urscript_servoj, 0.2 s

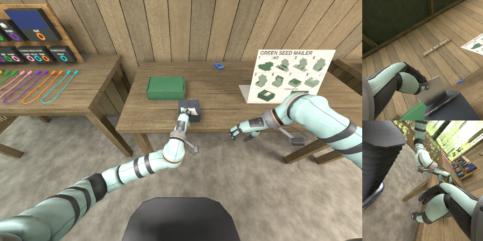R joints 27 70 -15 125 122 -85 -10, 379 -229 142, 0 0 -100, 17 99 0, 30, tips 13 18 104, 18 61 106, 3 61 105. L joints 35 19 -58 106 -43 -66 110, 510 -37 131, 82 -31 -47, -50 -2 -87, 0, tips 12 -39 103, 18 -45 105, 4 -46 105. Torso joints 222. Base. Head 0 44. Camera 152 -2 557, 60 0 -80, 0 -100 0
servoj([0.4689, 1.2231, -0.2574, 2.1805, 2.1236, -1.4899, -0.1699]) # right
rq_move(159) # right
set_thumb([0.013, 0.018, 0.104]) # right
set_index([0.018, 0.061, 0.106]) # right
set_middle([0.003, 0.061, 0.105]) # right
servoj([0.6031, 0.3297, -1.0048, 1.8556, -0.7460, -1.1577, 1.9231]) # left
rq_move(255) # left
set_thumb([0.012, -0.039, 0.103]) # left
set_index([0.018, -0.045, 0.105]) # left
set_middle([0.004, -0.046, 0.105]) # left
set_torso([0.222])
set_base([0.000, 0.000, 0.0000])
set_head([0.0012, 0.7687])

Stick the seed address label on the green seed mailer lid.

servoj([0.4693, 1.2236, -0.2574, 2.1821, 2.1232, -1.4897, -0.1686]) # right
rq_move(158) # right
set_thumb([0.013, 0.018, 0.105]) # right
set_middle([0.004, 0.061, 0.105]) # right
servoj([0.6096, 0.3558, -1.0319, 1.9040, -0.8321, -1.1886, 1.9536]) # left
set_thumb([0.019, -0.073, 0.080]) # left
set_index([0.015, -0.019, 0.088]) # left
set_middle([0.005, -0.031, 0.096]) # left
